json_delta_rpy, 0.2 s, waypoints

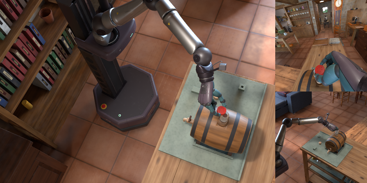R 797 -149 350, 70 -1 -71, -2 -100 0, 19, tips 15 24 124, 15 70 125, 6 45 63, -10 43 56, -22 41 51. Base. Camera 892 -639 1547, -34 29 -90, 84 53 -14

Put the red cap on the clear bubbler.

{"arm": {"position": {"x": 19.3, "y": -1.2, "z": -10.0}, "rotation": {"roll": -0.1, "pitch": -0.3, "yaw": 0.2}, "grip": 0.05, "thumb": {"thumb_x": 0.0, "thumb_y": 18.0, "thumb_z": -5.0}, "index": {"index_x": 2.6, "index_y": -17.6, "index_z": -4.9}, "middle": {"middle_x": 0.0, "middle_y": 0.0, "middle_z": -0.1}, "ring": {"ring_x": -0.2, "ring_y": -0.6, "ring_z": 0.2}, "little": {"little_x": 0.0, "little_y": 1.0, "little_z": 0.0}}, "base": {"forward": -0.2, "left": 0.0, "turn_left": 0.0}}
